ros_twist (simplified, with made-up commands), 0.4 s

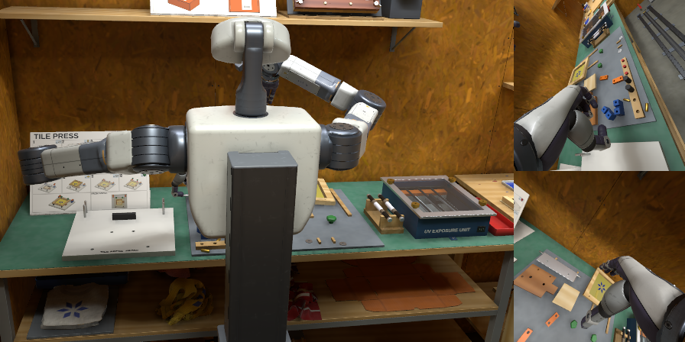R 612 -125 405, 0 0 -100, 100 0 0, 96, tips 15 -12 123, 21 106 124, 4 106 125, -13 107 122, -28 104 102. L 437 124 182, 16 2 -99, -33 94 -4, 22, tips 16 -21 106, 17 -73 107, 6 -44 74, -10 -40 66, -21 -39 60. Base. Camera -1132 193 869, 92 -17 -36, -16 -99 4

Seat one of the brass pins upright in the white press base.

right_twist: {linear: {x: 0.000, y: 0.000, z: 0.000}, angular: {x: 0.00, y: 0.00, z: 0.00}}
right_gripper: {position: 0.096}
right_thumb: {thumb_x: 0.000, thumb_y: 0.000, thumb_z: 0.000}
right_index: {index_x: 0.000, index_y: 0.000, index_z: 0.000}
right_middle: {middle_x: 0.000, middle_y: 0.000, middle_z: 0.000}
right_ring: {ring_x: 0.000, ring_y: 0.000, ring_z: 0.000}
right_little: {little_x: 0.000, little_y: 0.000, little_z: 0.000}
left_twist: {linear: {x: -0.073, y: -0.079, z: -0.205}, angular: {x: 0.06, y: -0.08, z: -0.70}}
left_gripper: {position: 0.022}
left_thumb: {thumb_x: 0.000, thumb_y: 0.000, thumb_z: 0.000}
left_index: {index_x: 0.000, index_y: 0.000, index_z: 0.000}
left_middle: {middle_x: 0.000, middle_y: 0.000, middle_z: 0.000}
left_ring: {ring_x: 0.000, ring_y: 0.000, ring_z: 0.000}
left_little: {little_x: 0.000, little_y: 0.000, little_z: 0.000}
cmd_vel: {linear: {x: 0.000, y: 0.000}, angular: {z: 0.000}}
